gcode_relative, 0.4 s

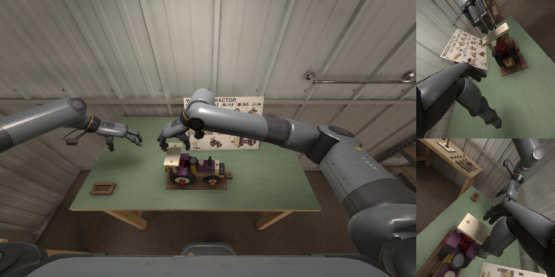R 470 126 1069, -1 1 -100, 3 100 1, 69, tips 17 4 124, 27 90 125, 6 90 124, -13 41 66. L 520 367 1012, 1 -1 -100, -34 94 -1, 96, tips 17 13 122, 29 -106 124, 6 -107 125, -13 -40 67. Base. Head 0 50. Camera 127 1 1529, 64 0 -77, 0 -100 0

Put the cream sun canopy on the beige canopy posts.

T1 G91 G1 X8.8 Y-73.4 Z55.0 A-0.1 B-0.4 C-3.2 S96.0
T1 M100 (thumb) -0.1 -13.0 -1.8
T1 M100 (index) 1.6 11.8 -0.9
T1 M100 (middle) 0.0 14.1 0.1
